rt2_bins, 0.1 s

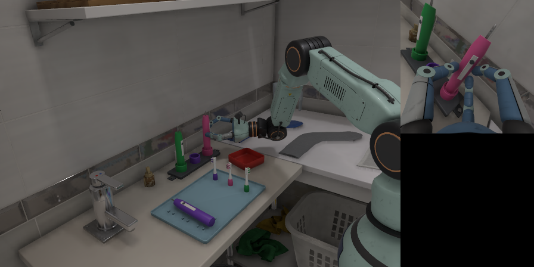R 638 -153 102, 81 58 -4, 58 -81 2, 23, tips 0 -26 146, 12 12 143, -12 12 143. Base. Camera -75 696 573, 61 -69 -39, -76 -65 -6

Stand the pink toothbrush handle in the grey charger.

0 128 128 125 128 128 128 239 128 128 128 128 128 128 128 128 128 128 128 128
